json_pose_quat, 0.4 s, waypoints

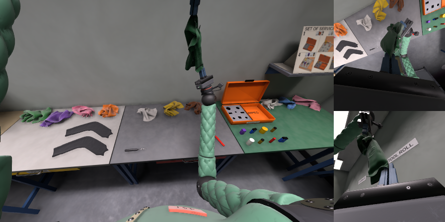R 754 -253 1325, 43 30 85, 57 -82 1, 2. L 707 -162 1557, 0 0 -100, -57 -82 0, 3. Base. Head -5 44. Camera 146 -9 1581, 71 -6 -70, -9 -100 0
{"right": {"position": [0.754, -0.253, 1.325], "rotation": [0.287, -0.260, -0.084, -0.918], "gripper": 0.002}, "left": {"position": [0.707, -0.162, 1.557], "rotation": [0.001, -0.954, 0.301, 0.002], "gripper": 0.003}, "base": [0.000, 0.000, 0.000], "head": [-0.088, 0.767]}

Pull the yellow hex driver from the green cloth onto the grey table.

{"right": {"position": [0.755, -0.255, 1.321], "rotation": [0.287, -0.265, -0.087, -0.916], "gripper": 0.005}, "left": {"position": [0.707, -0.162, 1.558], "rotation": [0.001, -0.954, 0.301, 0.001], "gripper": 0.002}}
